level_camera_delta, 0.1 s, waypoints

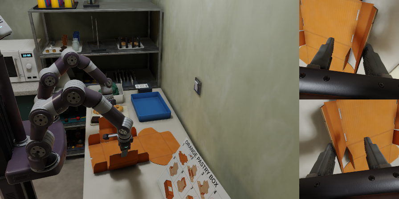R -130 840 977, -12 93 35, -31 -37 88, 58. L -239 840 1283, 12 93 -35, -31 37 88, 58. Base. Camera 1803, 1 48 88, 100 -2 0

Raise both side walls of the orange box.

R480510550492500497499 L520510450508500503499 B500500500
